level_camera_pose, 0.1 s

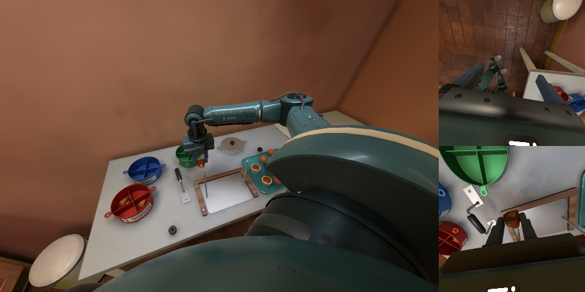R -78 453 417, -1 100 1, 97 0 24, 33. L -470 335 -88, 0 100 -1, -23 1 97, 110. Base. Head -44 42. Camera 572, 0 67 75, 100 0 0
R480613354499600501597500524033 L382584228500600499477501597110 B500500500 E500500

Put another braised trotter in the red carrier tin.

R468613349499600500599501517032 E501500
